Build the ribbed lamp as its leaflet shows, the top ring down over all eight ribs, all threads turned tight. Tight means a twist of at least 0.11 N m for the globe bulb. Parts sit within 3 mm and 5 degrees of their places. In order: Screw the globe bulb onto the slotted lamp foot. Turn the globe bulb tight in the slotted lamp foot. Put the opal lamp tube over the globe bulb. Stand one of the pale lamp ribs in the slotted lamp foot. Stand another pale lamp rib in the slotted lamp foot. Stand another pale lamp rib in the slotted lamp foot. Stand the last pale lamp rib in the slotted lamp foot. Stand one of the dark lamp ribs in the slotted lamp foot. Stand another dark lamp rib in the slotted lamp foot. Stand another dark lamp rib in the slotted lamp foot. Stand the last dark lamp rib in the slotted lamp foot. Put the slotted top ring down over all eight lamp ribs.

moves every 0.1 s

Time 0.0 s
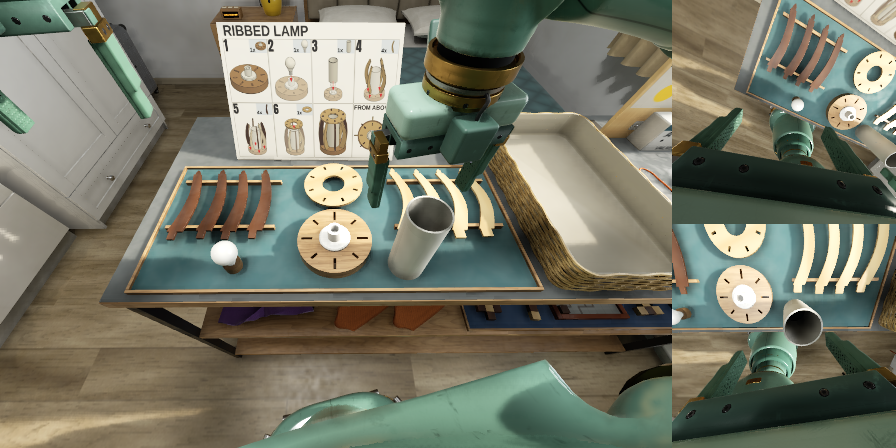C554 R527562306500600499598500522110e597522311 L432542316500600499597500522110e387502261

L500499499
R500496499e501494498 L500496499e502492497
R500488498e502482494 L501488498e505479492
R501479498501500500500e503471490 L501479497501500500500e507469489
R501475498e503467489 L501474497e508466489
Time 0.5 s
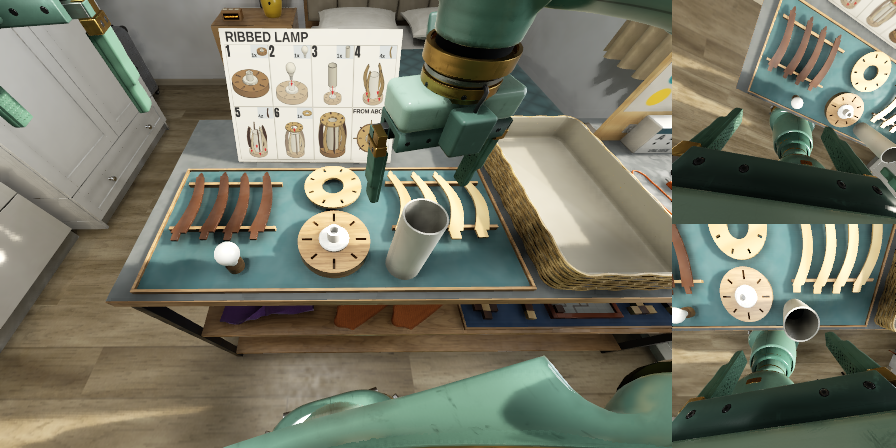C554 R527561308500600500598500522110e597520311 L432541317500600500597500522110e388500261

R500474499e502468489 L500474499e509467492
R500478500e501471491 L500479501e508472494
R500485501e501478493 L500486502e506479497
R500495501e501488496 L500495501e503489499
L500499501500500500500
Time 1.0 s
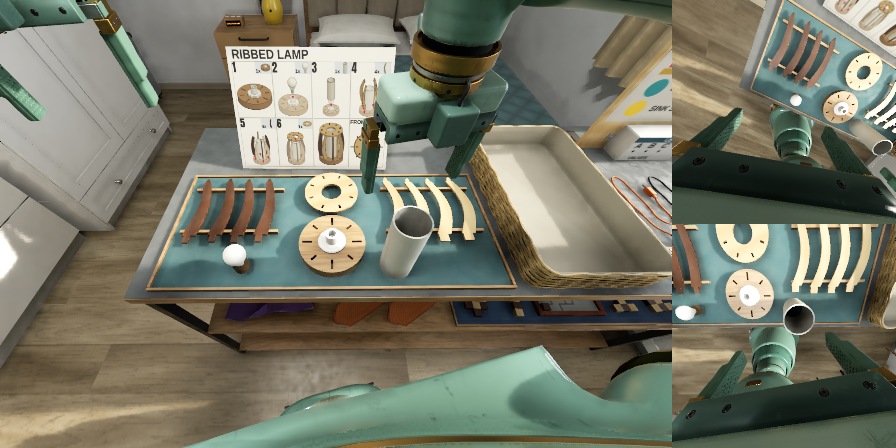C554 R525563313500600499598500522110e597516311 L431543322500600499597500522110e391496262

L499501500
hold
R500498499500500500500 L500498499500500500500
B500500498
B504502488
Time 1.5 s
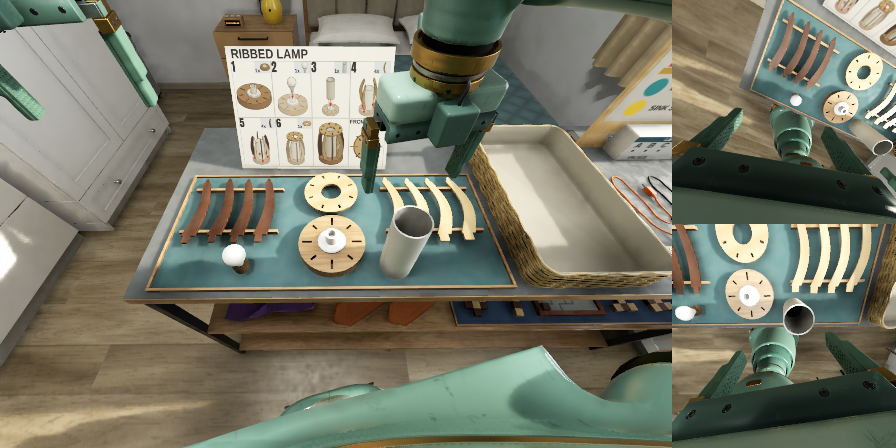C554 R525563312500600499598500522110e596516311 L431542322500600499597500522110e391496262

B509504471
B515506454
B518508444
B518508443
B515506451
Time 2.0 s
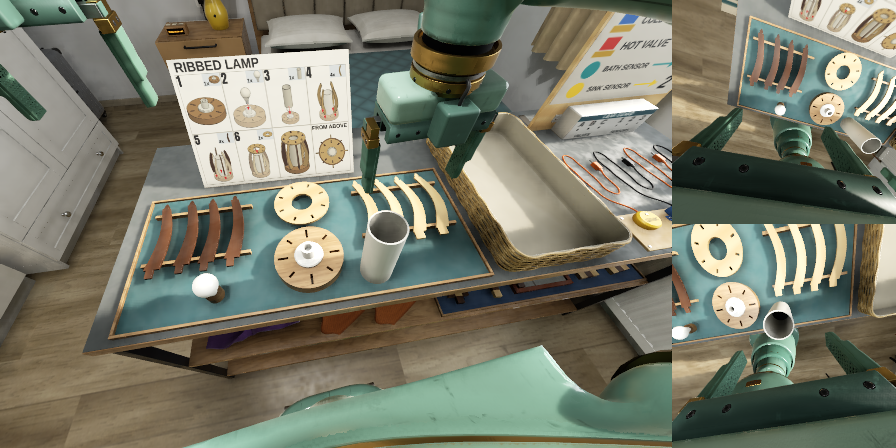C554 R526563312500600499598500522110e595516312 L431543322500600499597500522110e391496259

B510504467
hold
hold
hold
hold
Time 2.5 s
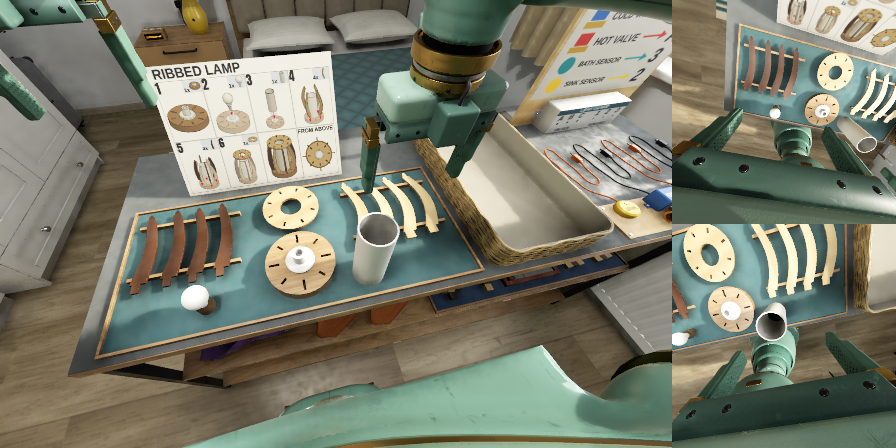C554 R525563312500600499598500522110e597516311 L431542322500600499597500522110e391496262

hold
hold
R499499498
R498500497499501501500
R496501495497502502500e500500500
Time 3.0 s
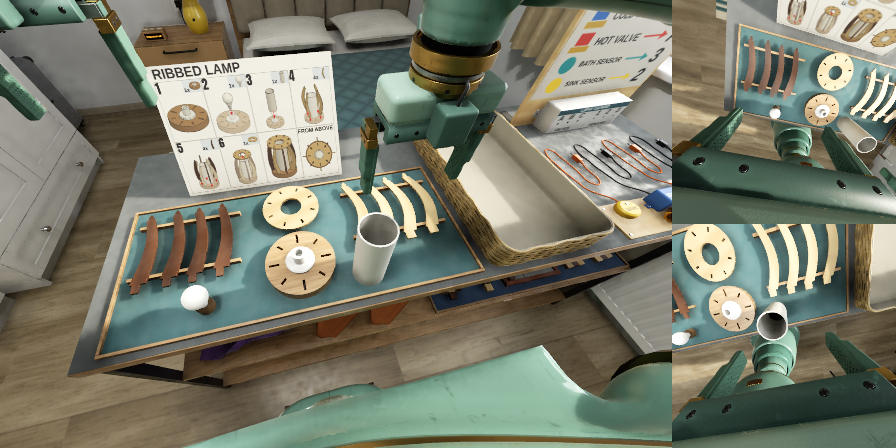C554 R525563312500600499598500522110e596516311 L431543322500600499597500522110e391496262

R495501492495504504500e502499498
R493501489494505505500e503499498
R490501487492506506500e501498498
R487501485490508507500e502498498
R485500482489510508500e504500498
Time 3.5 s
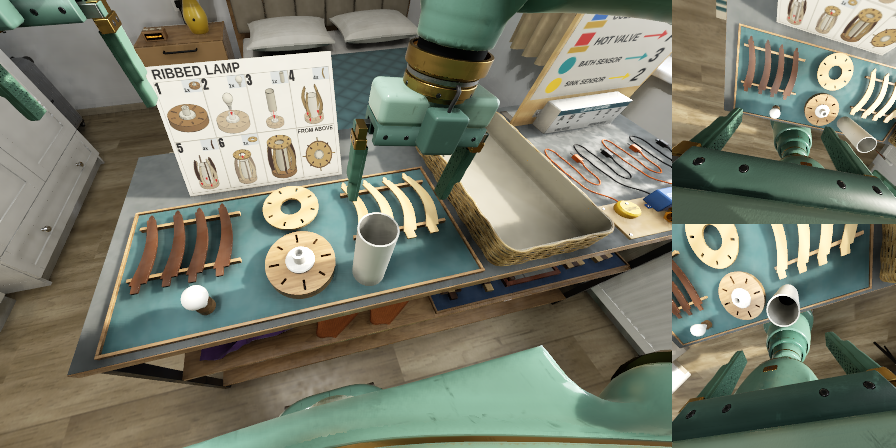C554 R520564306489598485599513509110e597515310 L431542322500600499597500522110e391496262

R483497479486512508500e502498498
R481494477484514509500e503497497
R478492476481517510500e504499497
R475488476478520511500e504501497
R472483478475523510500e506497496
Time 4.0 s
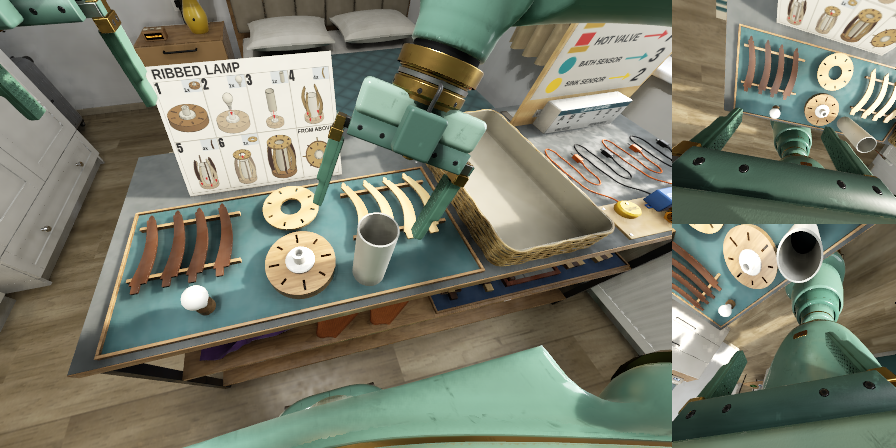C554 R508560294466586462593525473110e599514309 L431542322500600499597500522110e391496262

R470479480473526510500e505498496
R468473485469529509500e506499496
R467469491466532508500e507500496
R466465500463535507500e507498495
R467463510460537507500e506499495
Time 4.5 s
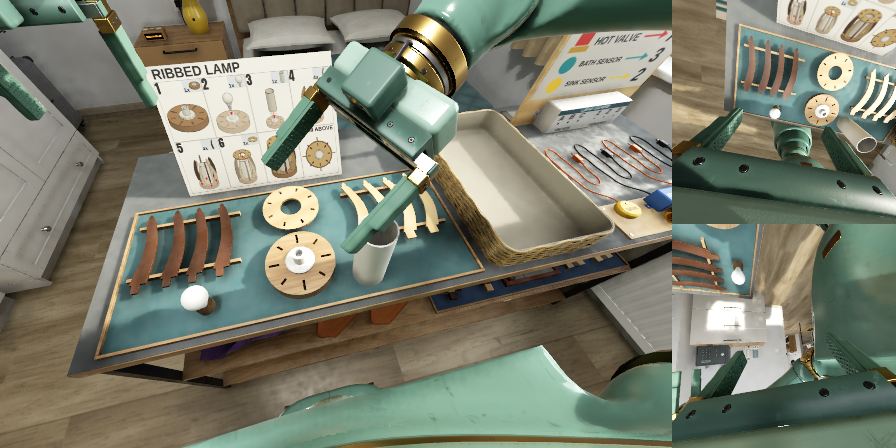C554 R491545290430552451559502419110e601513307 L431543322500600499597500522110e391496262

R469463522456539506500e508500495
R473465534454540505500e507502496
R478468545452541504500e507502496
R485473554450541504500e506501496
R493479560449541504500
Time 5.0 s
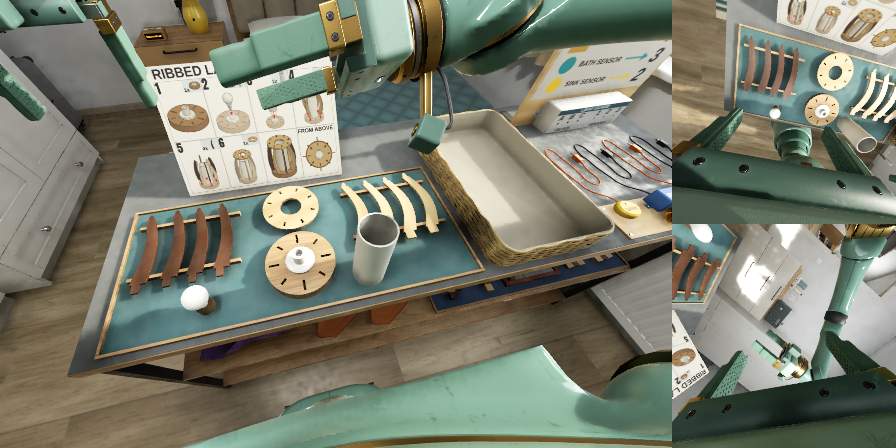C554 R480529312403517485499432427110e603512305 L431543322500600499597500522110e391496262

R501487564448541504500
R508495565447541505500
R515504562448540506500
R522511558448540506500e503501498
R529518550449539506500
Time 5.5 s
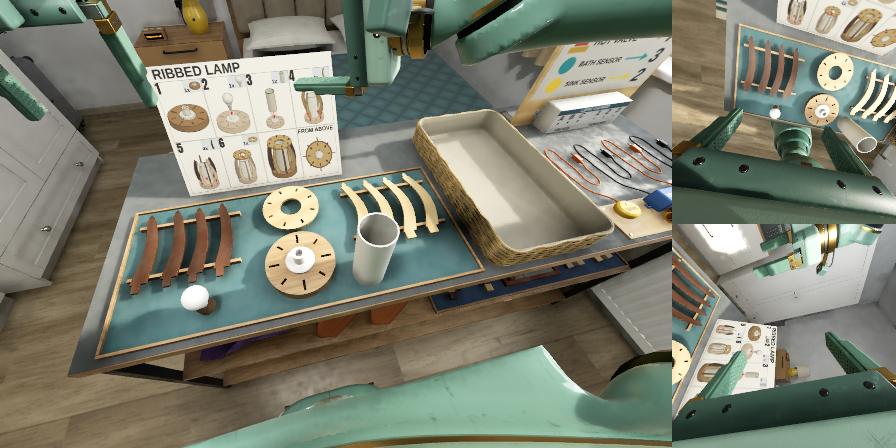C554 R485530341408519535484402512110e605511303 L431543322500600499597500522110e391496262

R533524539450538506500
R536528529452538506500e502499498
R538530518454538505500e501498498
R539531508456538504500e501497498
R538530498459537503500e499495498
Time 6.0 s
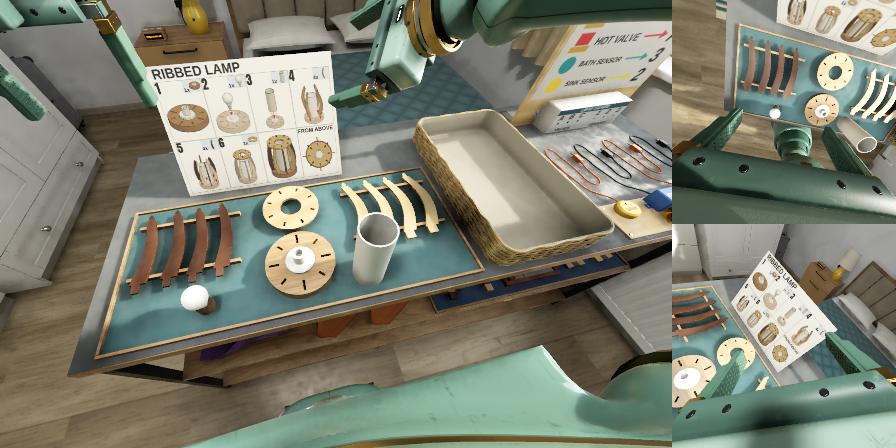C554 R506546354442558558532451581110e607511302 L431543322500600499597500522110e391496262

R536527489462535502500e500496498
R535524482464533500500e499495498
R533520477467531498500e500495498
R531517473471528496500e500495498
R529513471474526495500e499495498
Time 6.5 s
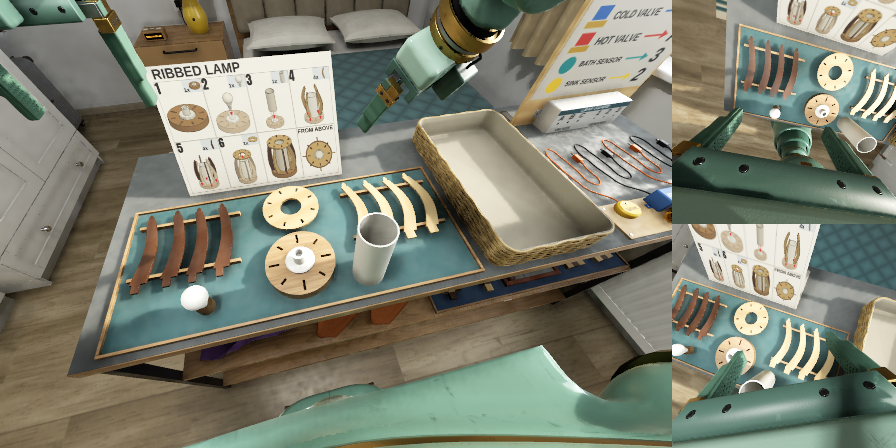C554 R521556344469585542572493569110e607509300 L431542322500600499597500522110e391496262

R526509470476524495500e499495498
R523505471479521494500e499497499
R521502473481518493500e498497500
R519500475484515493500e500497499
R516498477487513494500e499497499
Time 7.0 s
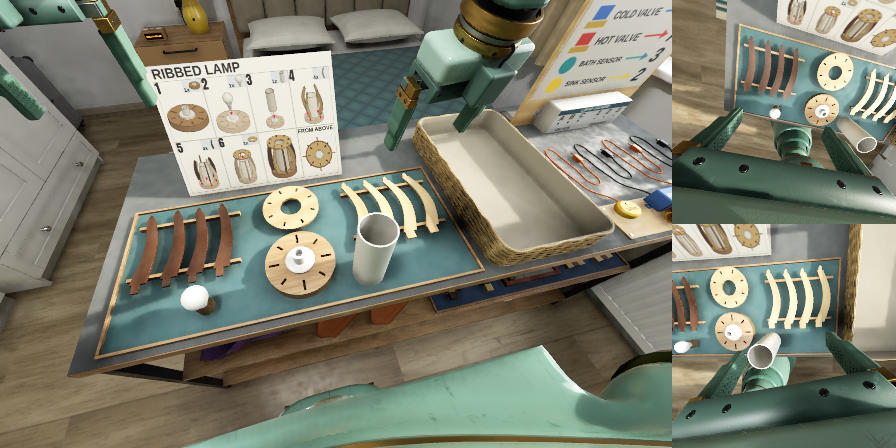C554 R533559330489598516592504539110e608508299 L431542322500600499597500522110e391496262

R514498480489511494500e499497499
R512498483490509495500e499499500
R509497487492507496500e499499500
R507497489494505496500e499498500
R505498492496504497500e499498500
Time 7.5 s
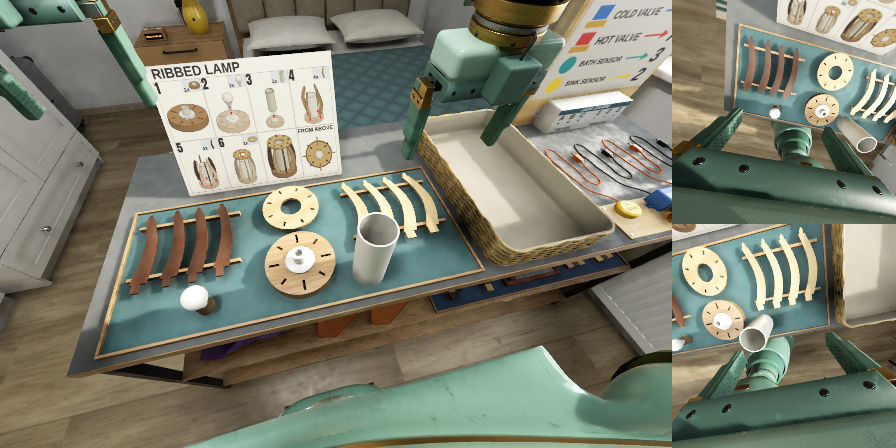C554 R539557322499600501597501524110e608507299 L431542322500600499597500522110e391496262

R503498496e500499500
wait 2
R500500499
hold
L500500499
L501508496500499500500
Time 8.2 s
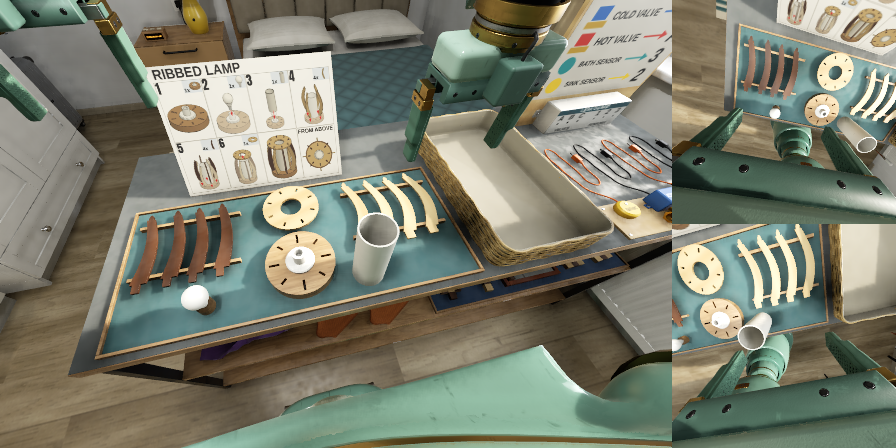C554 R539558321500600500597500523110e608507299 L431543322500600499597500522110e391496262

L501519492500497500468
L502534486500495500500
L503546481500493500500
L504553478500492500500
L504554478501491500500
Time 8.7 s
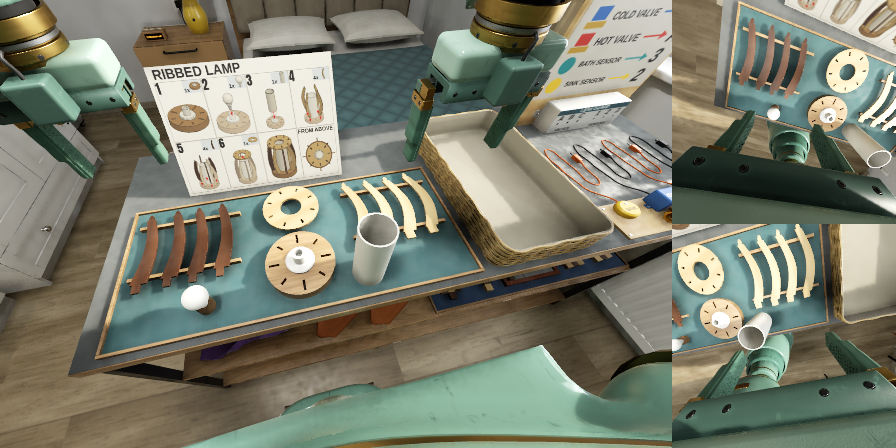C554 R539558321500600500597500523110e608507299 L432562315499600499595501532078e384503260

L504554478501491499500
L504554478500492499500
L504554478500492499500
L504554478500492500500
L504553478500492500500
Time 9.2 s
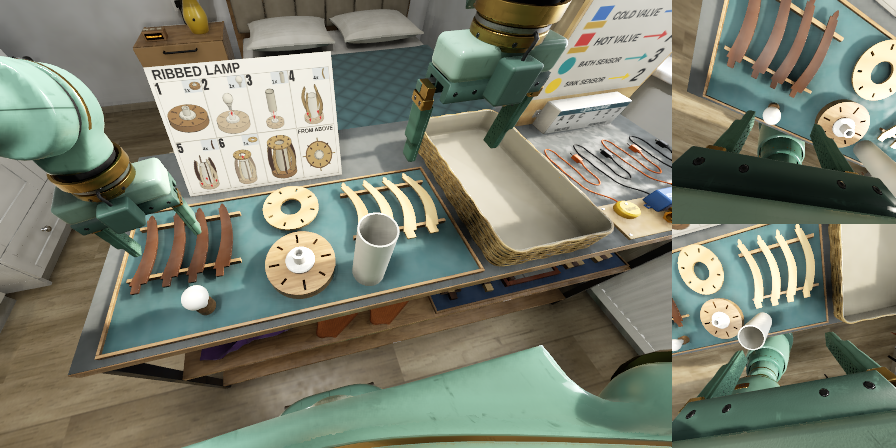C554 R539558321500600500597500523110e608507299 L434590303500600500589501546078e379516260

L504552479500492500500
L503541483501494499500
L502530487501496499500
L501516492500497500500
hold
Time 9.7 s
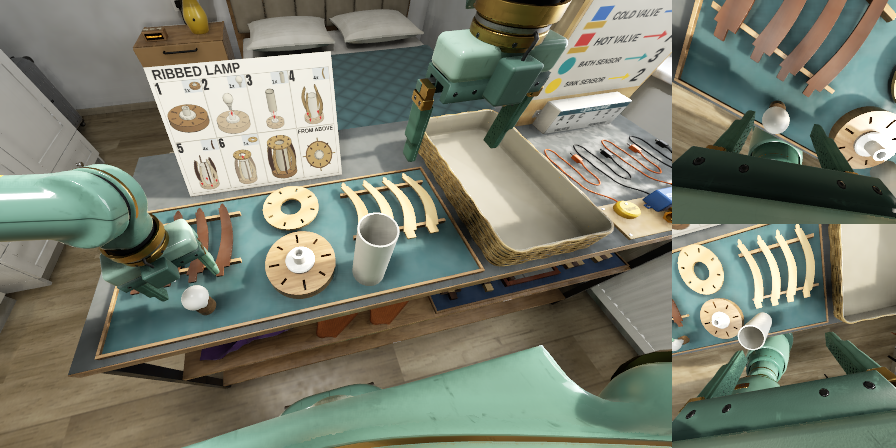C554 R539558321500600500597500523110e608507299 L435610295500600500584500554078e377526262

L500500500500500500500
L500499500
hold
hold
hold
L499505494
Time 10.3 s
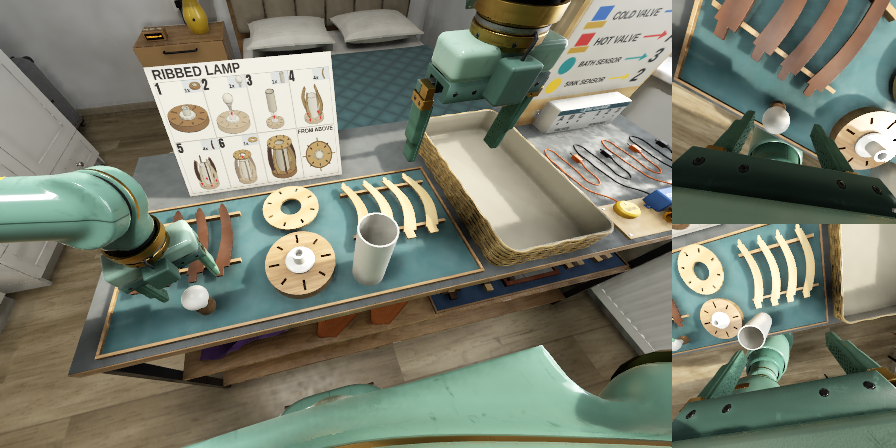C554 R539558321500600500597500523110e608507299 L435610295500600500584500554078e377526262

L498513489
L498525489
L499532494
L500530497
L500522499
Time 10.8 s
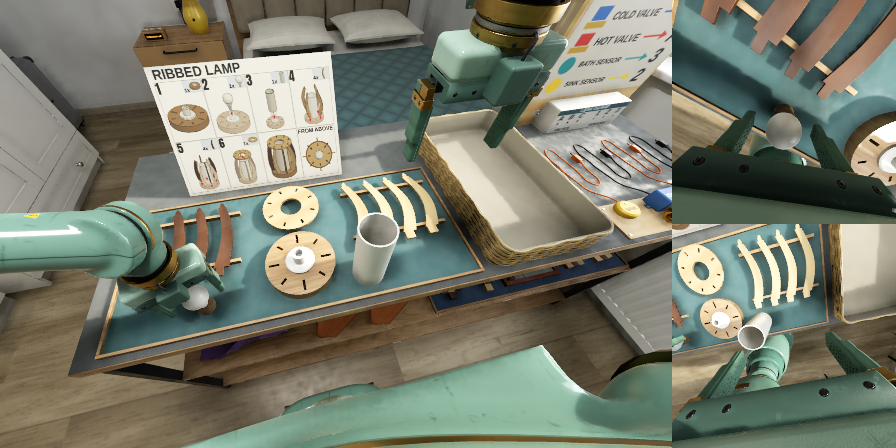C554 R539558321500600500597500523110e608507299 L434621292500600499584500554078e377534262

L500511500
hold
hold
L500499499500500500460
hold
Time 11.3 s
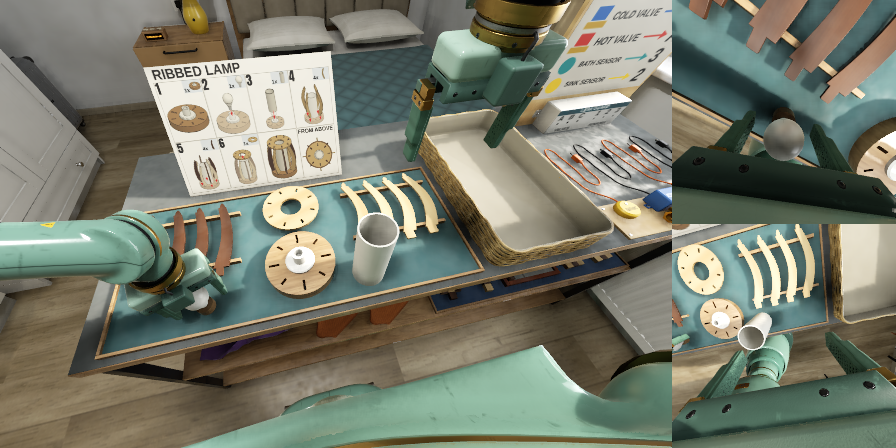C554 R539558321500600500597500523110e608507299 L434625292500600500584500554061e377536263

hold
hold
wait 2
L500498500
L500489500500500500490
L501478500
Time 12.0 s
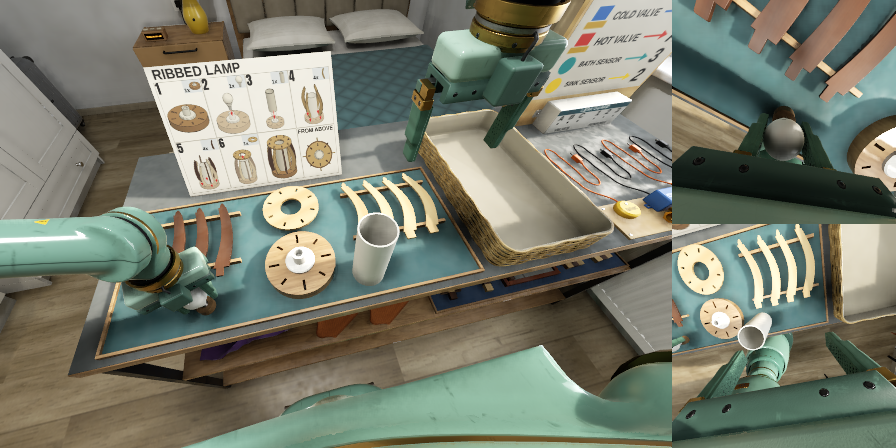C554 R539558321500600500597500523110e608507299 L434622292500600500584500554043e377535262

L505465501500498500500
L510456504500495500500
L520454509500491500500
L531459514500488500500
L543472520499486500500
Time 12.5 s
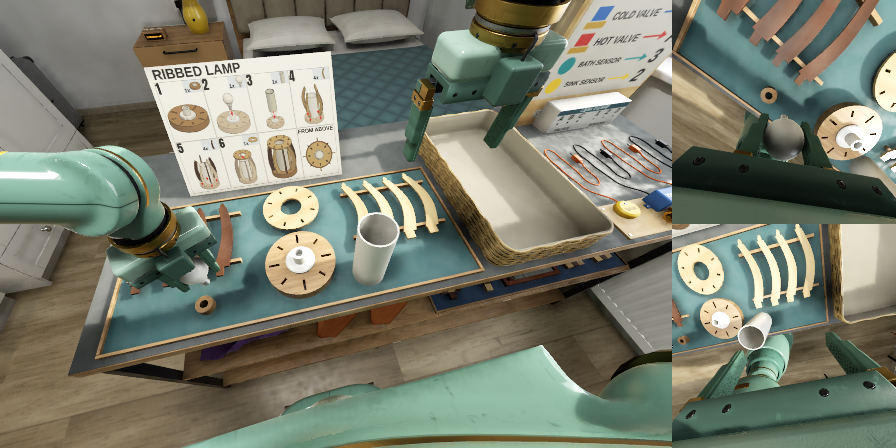C554 R539558321500600500597500523110e608507299 L444601297500600500575500566043e382521266

L550487523499486500500
L553496525500486500500
L554500526501486499500
L553506525501487499500
L549511523501487499500
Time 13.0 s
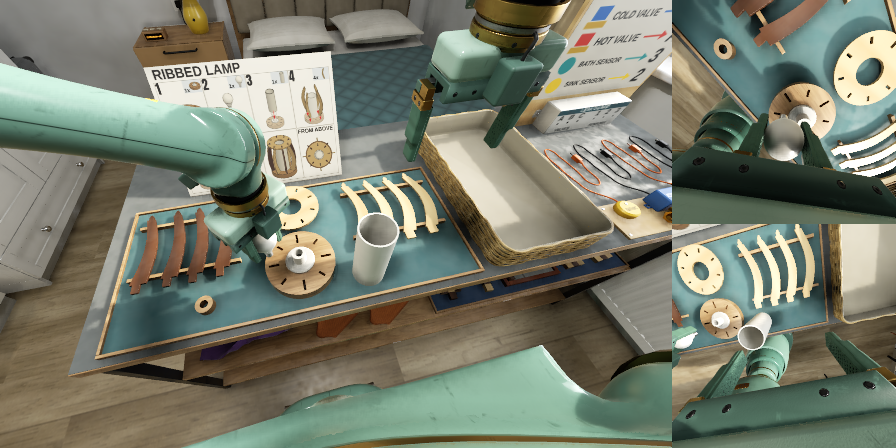C554 R539558321500600500597500523110e608507299 L469600308499600499558501581043e407516285

L538513518501490499500
L524513512501493499500
L511509506501496499500
L504505503
hold
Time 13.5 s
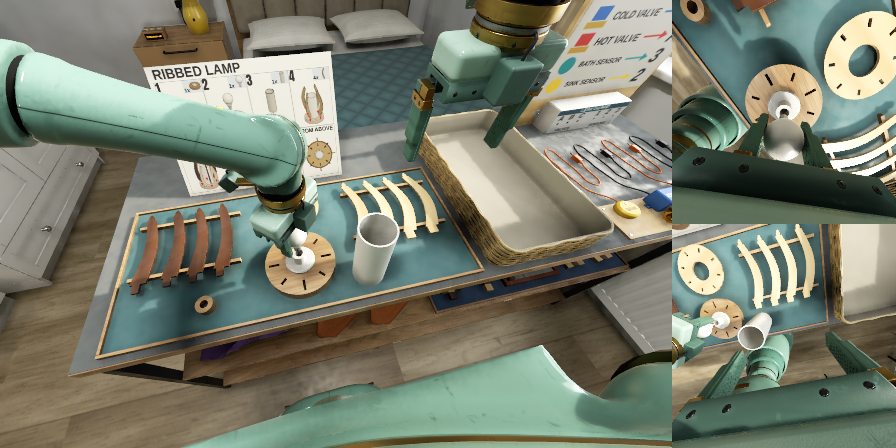C554 R539558321500600500597500523110e608507299 L481606314500600500549500587043e419519291

hold
L500499499
hold
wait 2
L499506500
L499512500
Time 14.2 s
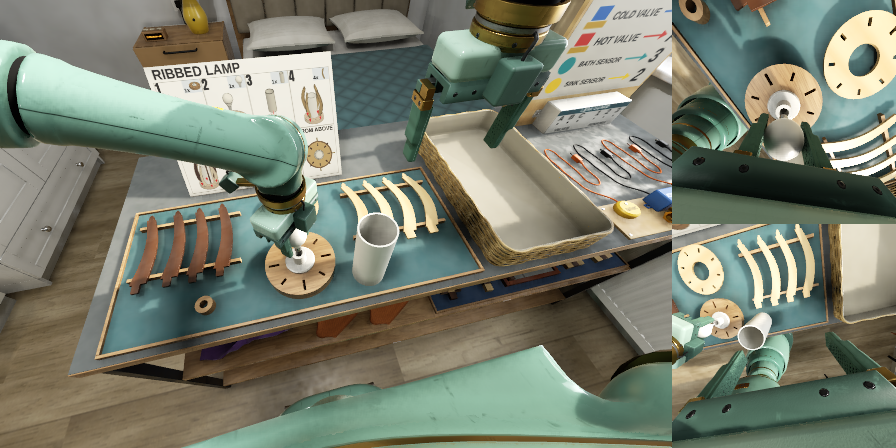C554 R539558321500600500597500523110e608507299 L481607314500600500549500587043e419520291

L499513500
L500510500
L500506499
hold
hold
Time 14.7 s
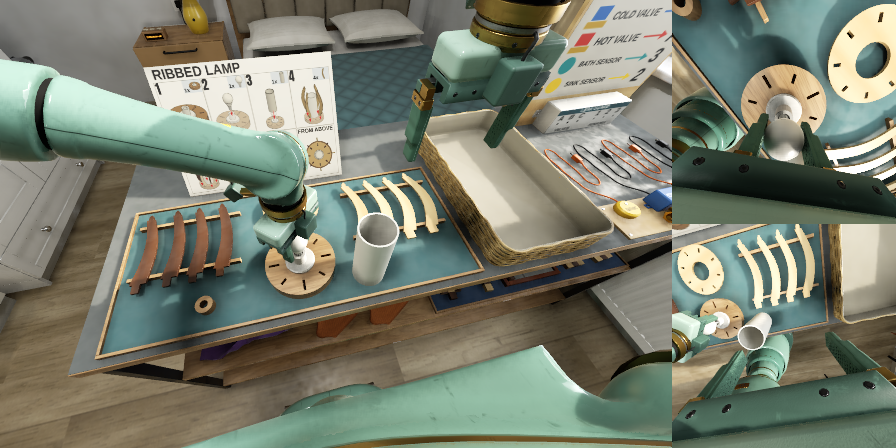C554 R539558321500600500597500523110e608507299 L480611314500600500549500587043e420523292

hold
L500502500
L500505500500501500500
L500505499500511500500
L500503499500523500500
L500503499500539500500
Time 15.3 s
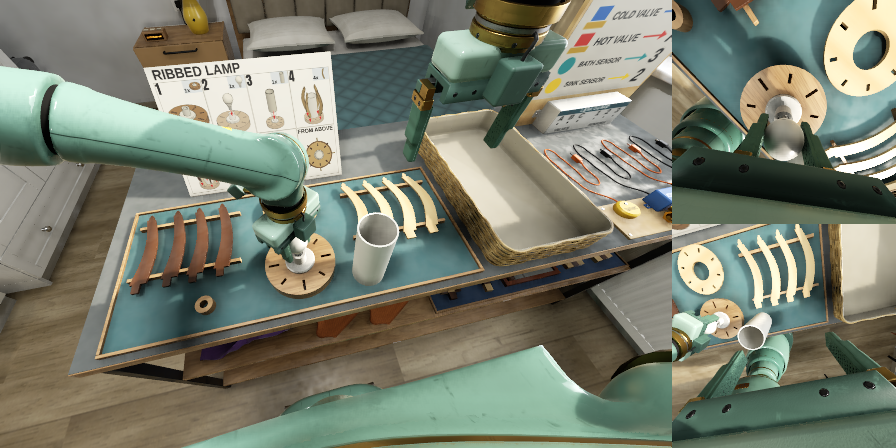C554 R539558321500600500597500523110e608507299 L480612314500600500562500579043e419525292

L500503499500550500500
L500503499500557500500
L500503499500559500500
L499503499500559501500
L499503499500559501500
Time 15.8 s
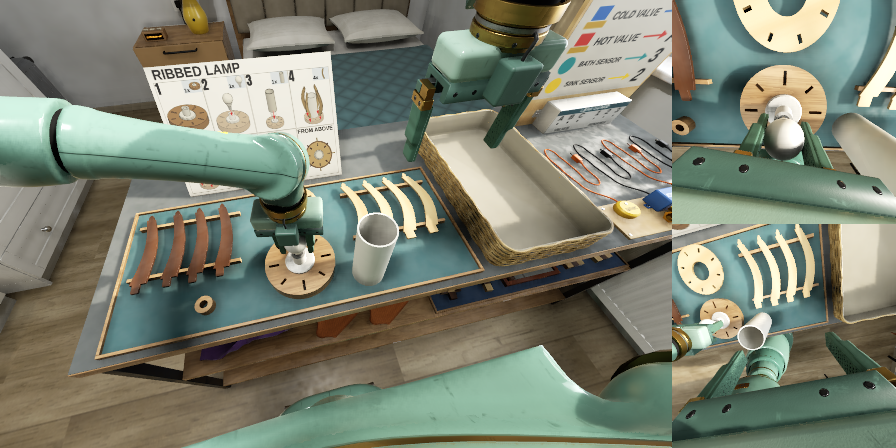C554 R539558321500600500597500523110e608507299 L481612314500600500600500503043e416533292

L499503499501559501500
L499503499501559501500
L499503499501560501500e495520498
L498503499501559501500
L498503499501560501500
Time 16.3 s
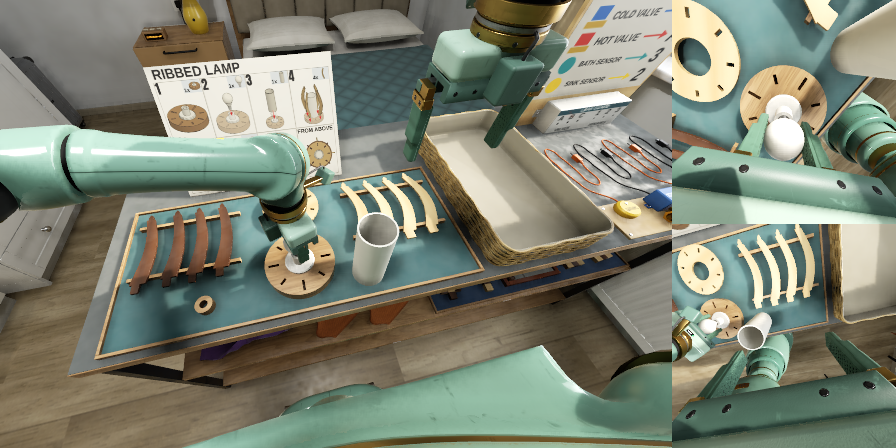C554 R539558321500600500597500523110e608507299 L481612314501600500552499415043e413541291

L498503499501560501500
L498503500501559501500
L498503500501559501500
L498503500501559501500
L498503500501559500500
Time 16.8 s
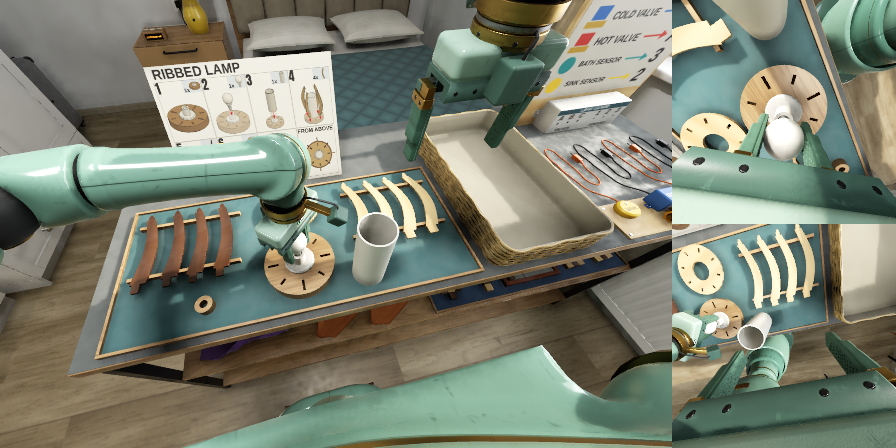C554 R539558321500600500597500523110e608507299 L481612314500600499442499419043e413548290

L498503500501558500500e498520495
L498503501501559500500
L498503501501559500500
L499503501501559500500
L499503501500559500500
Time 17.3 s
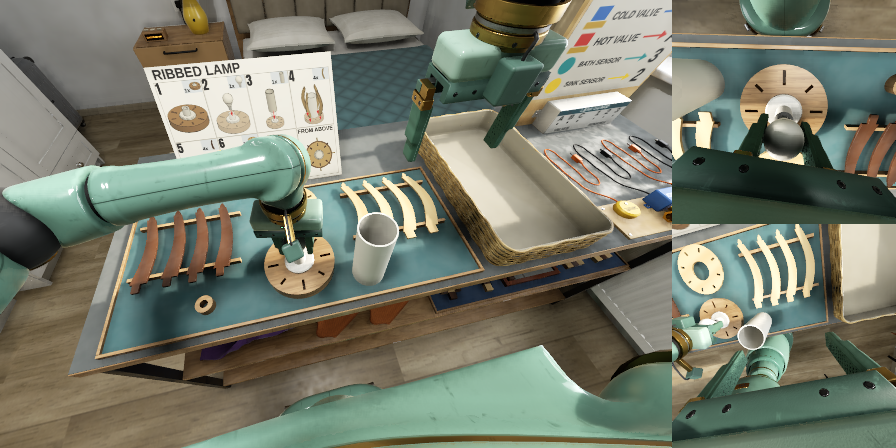C554 R539558321500600500597500523110e608507299 L481613314500600500400500499043e413556289

L499503501500560500500
L499503501500560500500
L499503501500556500500e502518495
L499503501500546500500
L499503501500533501515
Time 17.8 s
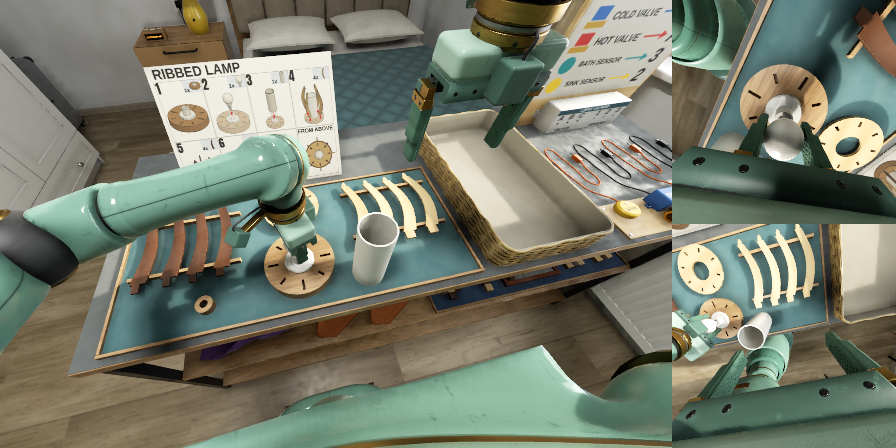C554 R539557321500600500597500523110e608507299 L480613314500600499453501588043e413563287

L500503501501518500500
hold
L500500499500501500500
hold
hold
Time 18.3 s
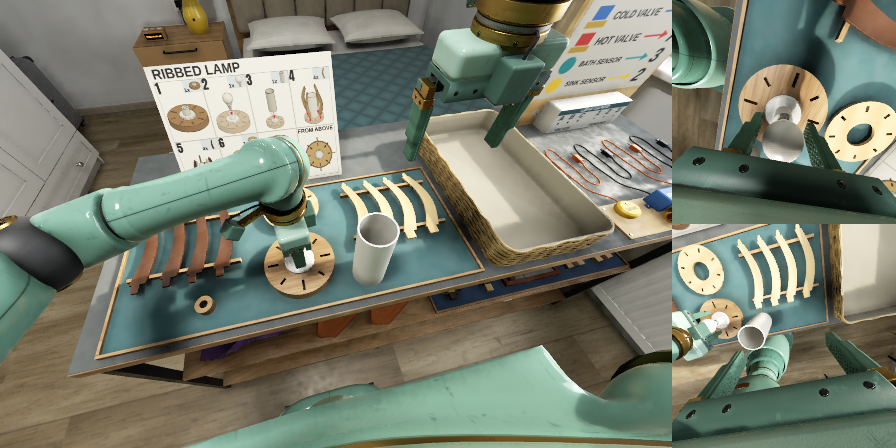C554 R539557321500600500597500523110e608507299 L480613314500600500467500595058e414565286

L500499500500498500500
L500499500500489500500
L500499500500478500500
L500499499500462500500
L500499499500449499500
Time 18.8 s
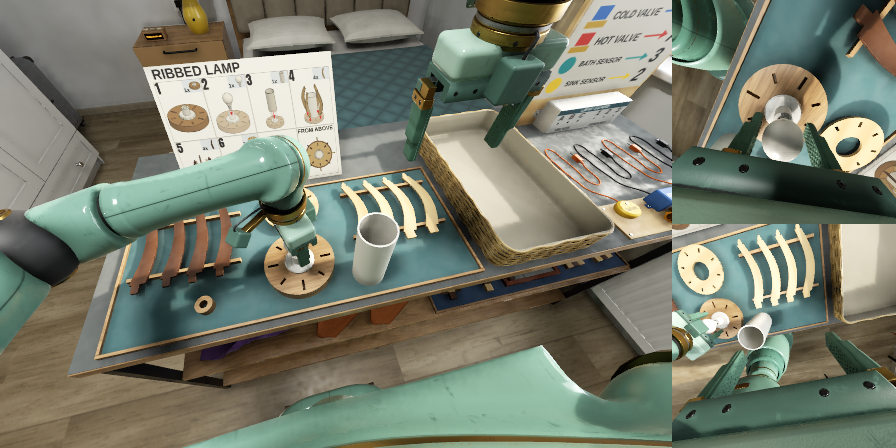C554 R539557321500600500597500523110e608507299 L480613314500600500440500580058e413562287

L500500499500443499500e498489503
L500500499500442500500
L500499500500442500500
L501499499500442500500
L501499499500441499500
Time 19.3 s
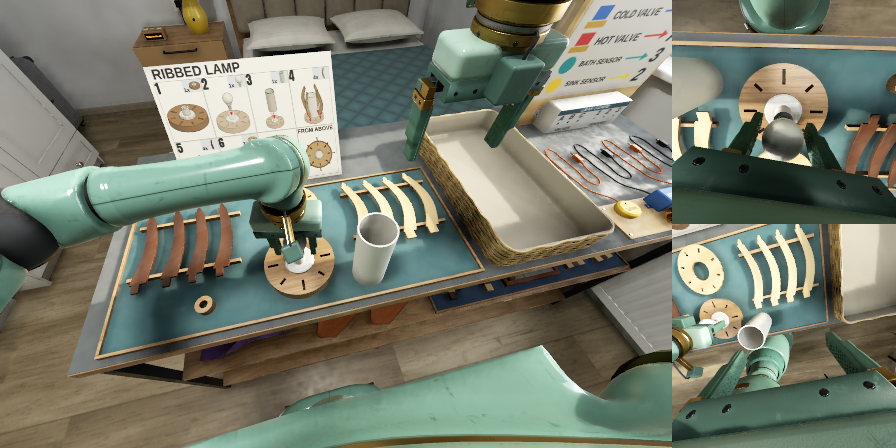C554 R539557321500600500597500523110e608507299 L480613314500600500401500488058e412555289

L500499499500442499500
L500499500500442499500e500489502
L501499500499442500500
L501499500499442500500
L500499499500441499500
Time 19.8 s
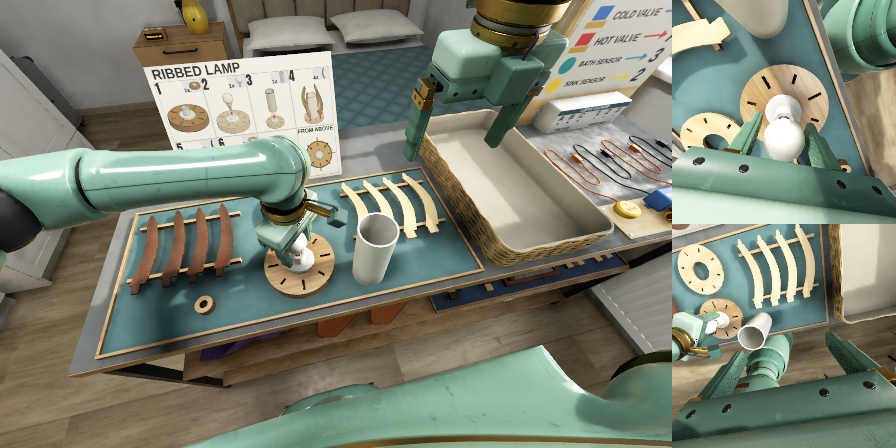C554 R539558321500600500597500523110e608507299 L481613314500600500460500408058e413548290

L500499499500441499500
L500499499499441500500
L500499500499441500500
L500499500500441500500
L500499500500442499500
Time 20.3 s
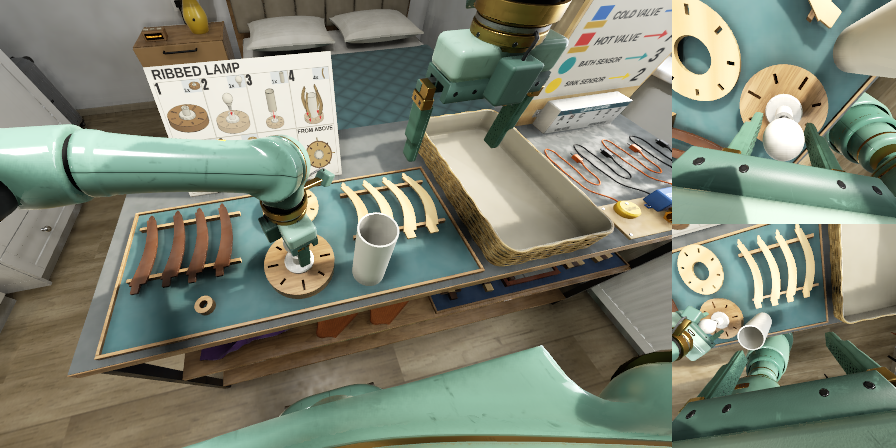C554 R539558321500600500597500523110e608507299 L480613314500600500553500415058e414539292

L500499499500442499500
L500499500500442499500e503488501
L500499500499442500500
L500500499499442500500
L500499499500441500500
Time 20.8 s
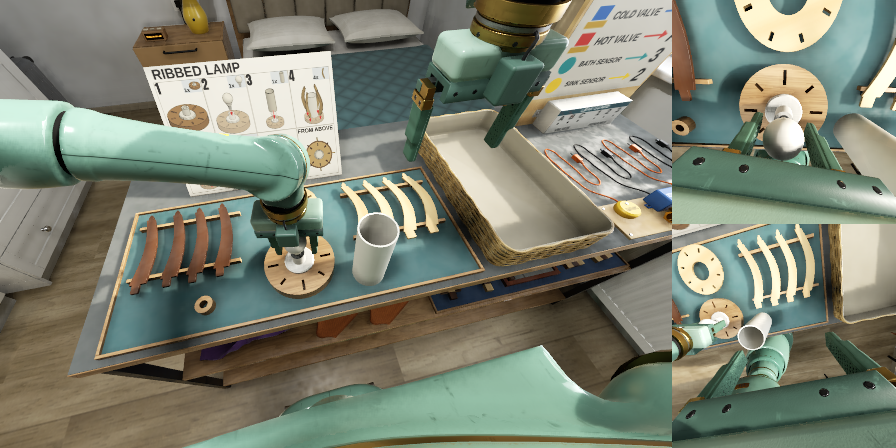C554 R539558321500600500597500523110e608507299 L481613314499600500599501514058e416532292

L500499499500442499500
L500499500500444499500
L500499499500454500500
L500499500500467500500
L500499499500483500500
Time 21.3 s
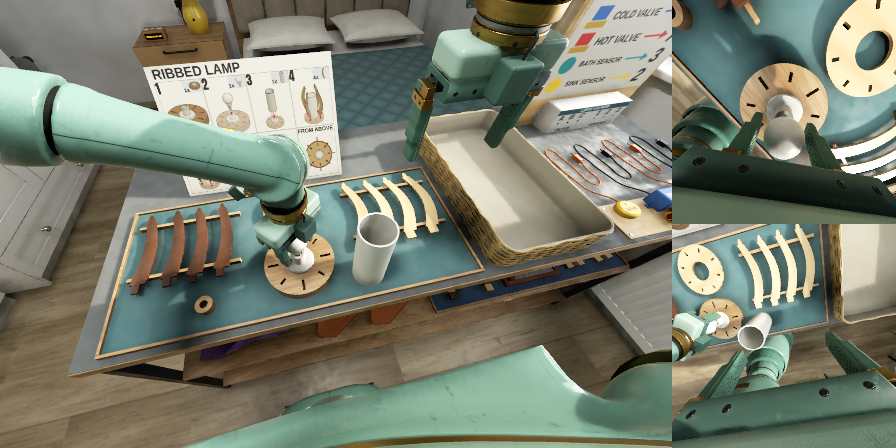C554 R539558321500600500597500523110e608507299 L481613314500600500557500582058e420524292

L500500499500494500500
L500500499
hold
L500499500500501500480
hold
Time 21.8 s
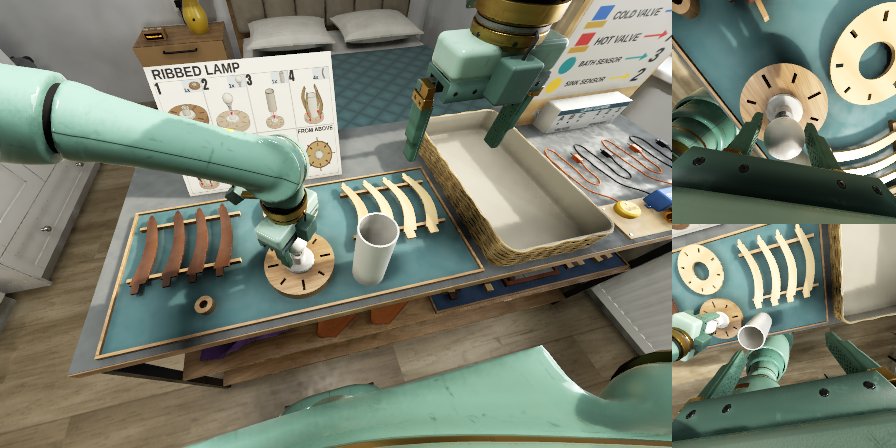C554 R539558321500600500597500523110e608507299 L480613314500600500549500587044e420524292

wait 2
L500500500500500500491
hold
L500500500500502500500
L500501500500511500500
L500502500500523500500
L500502500500538500500
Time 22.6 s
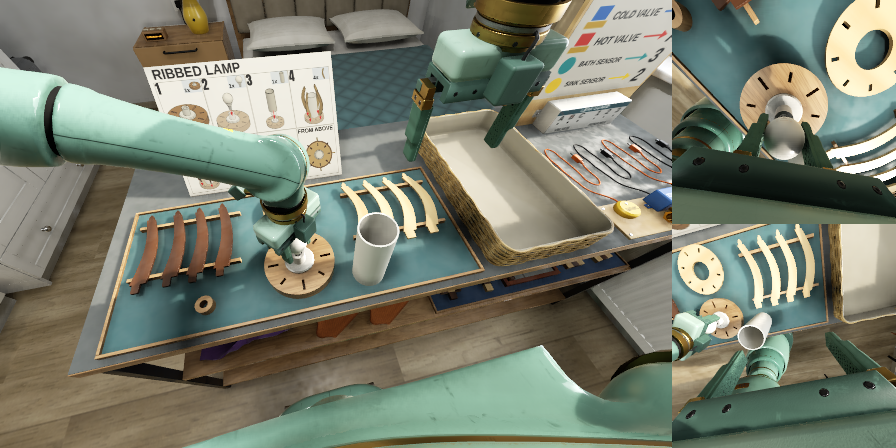C554 R539558321500600500597500523110e608507299 L481613314500600500558500582043e419525293

L500503500500550500500
L500503500500557500500
L500503500500559500500
L500503500500559500500
L501503500500559500500
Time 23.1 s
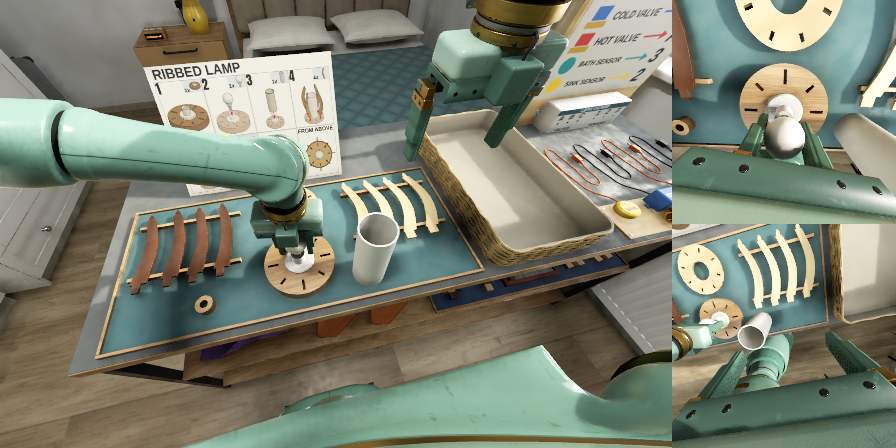C554 R539558321500600500597500523110e608507299 L480613314500600500600500493043e416533292

L501503500501559500500
L501503500501559500500
L501503500500560501500
L501503499500559501500e498520498
L500503499501560501500
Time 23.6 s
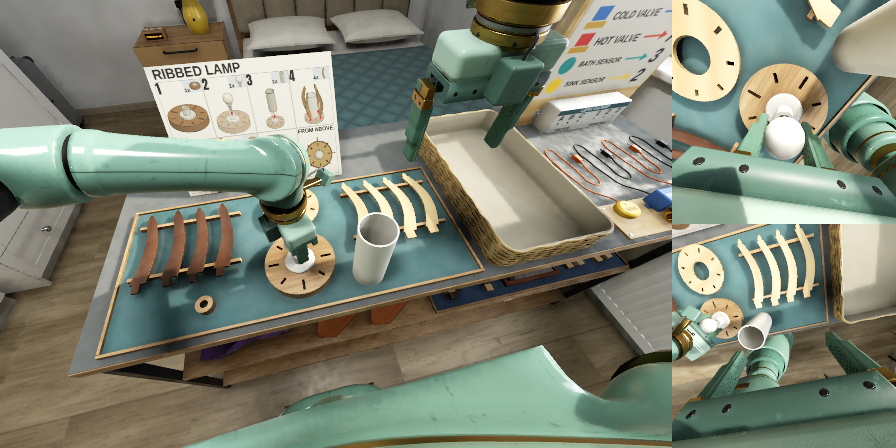C554 R539558321500600500597500523110e608507299 L481613314500600499543499410043e414542291

L500503499501559501500
L500503499501559501500
L500503499501559500500
L500503499501559500500
L500503498501559500500
